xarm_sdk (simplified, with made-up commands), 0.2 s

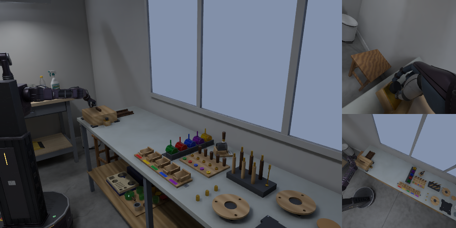R 647 -355 71, 0 0 -100, 82 -57 0, 5, tips 1 26 104, 24 50 105, 6 37 59, -8 35 52, -18 34 47. Base. Camera -1639 -1031 732, 95 -3 -31, -4 -100 -2
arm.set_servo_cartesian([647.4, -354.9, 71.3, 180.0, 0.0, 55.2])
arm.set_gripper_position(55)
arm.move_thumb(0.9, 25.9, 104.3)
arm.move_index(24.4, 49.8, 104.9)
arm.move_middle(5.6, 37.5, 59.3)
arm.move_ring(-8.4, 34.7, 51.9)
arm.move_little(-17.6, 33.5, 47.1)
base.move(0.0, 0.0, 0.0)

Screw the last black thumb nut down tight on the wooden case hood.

arm.set_servo_cartesian([647.4, -354.2, 71.2, 180.0, 0.1, 55.2])
arm.set_gripper_position(0)
arm.move_thumb(14.9, 38.4, 100.3)
arm.move_index(17.6, 38.4, 99.7)
arm.move_ring(-8.4, 34.7, 51.4)
arm.move_little(-17.6, 33.6, 46.8)
